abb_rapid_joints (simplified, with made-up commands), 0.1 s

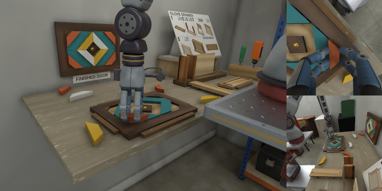R joints -33 39 133 4 9 -106, 563 215 38, -1 0 -100, -71 71 1, 23, tips 18 -19 147, 18 20 147, -18 19 146, -18 -19 146. Torso joints 492. Camera 158 526 287, 71 -62 -34, -64 -76 4
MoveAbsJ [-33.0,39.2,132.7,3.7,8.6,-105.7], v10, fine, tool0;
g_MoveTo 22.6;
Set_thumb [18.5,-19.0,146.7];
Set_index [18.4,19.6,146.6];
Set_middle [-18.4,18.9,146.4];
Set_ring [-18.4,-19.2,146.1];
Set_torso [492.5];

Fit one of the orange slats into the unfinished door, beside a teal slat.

MoveAbsJ [-32.9,39.5,132.5,3.8,8.5,-105.9], v20, fine, tool0;
g_MoveTo 7.6;
Set_thumb [18.5,-10.7,143.7];
Set_index [18.4,7.5,142.6];
Set_middle [-18.4,8.7,143.2];
Set_ring [-18.4,-10.0,143.0];
